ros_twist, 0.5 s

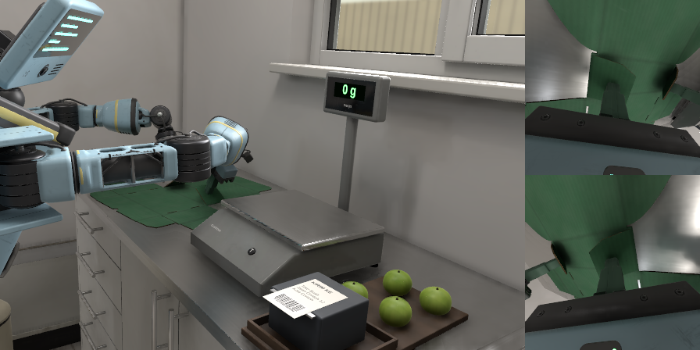R 654 -71 40, 0 46 -89, -2 -89 -46, 0. L 651 103 37, 1 -44 -90, 1 -90 44, 0. Base. Camera -225 -1211 464, 67 70 -25, 73 -68 5

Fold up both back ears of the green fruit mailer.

right_twist: {linear: {x: 0.003, y: -0.018, z: 0.059}, angular: {x: -0.21, y: 0.00, z: 0.02}}
right_gripper: {position: 0.000}
left_twist: {linear: {x: -0.004, y: 0.019, z: 0.059}, angular: {x: 0.21, y: 0.01, z: 0.00}}
left_gripper: {position: 0.000}
cmd_vel: {linear: {x: 0.000, y: 0.000}, angular: {z: 0.000}}
